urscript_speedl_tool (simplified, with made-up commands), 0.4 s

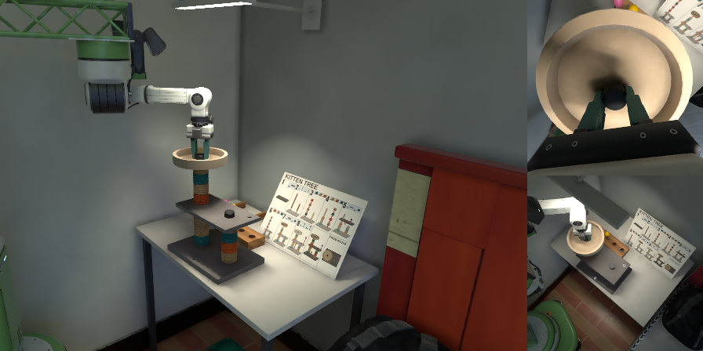R -232 411 1473, 0 100 0, 99 0 -15, 36. Base. Camera 1541, 1 31 95, 100 -4 0

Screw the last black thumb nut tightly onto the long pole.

speedl(in_tool([0.000, 0.001, 0.000, 0.02, 0.01, 1.94]), a=5)
rq_move(174)
set_base([0.000, 0.000, 0.000])
